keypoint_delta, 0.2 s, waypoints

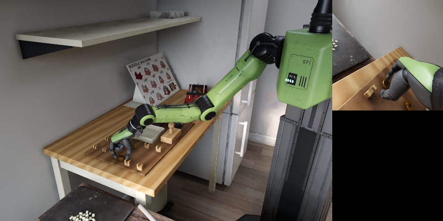R -189 621 909, -1 100 0, -98 -1 19, 21, tips 15 22 124, 16 72 126, 6 43 74, -10 40 66. Base. Camera 1467, 0 41 91, 100 0 0

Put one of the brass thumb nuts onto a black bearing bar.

R500500500495500501504500499t500502500i500498500m500500499r500500499 B500500500
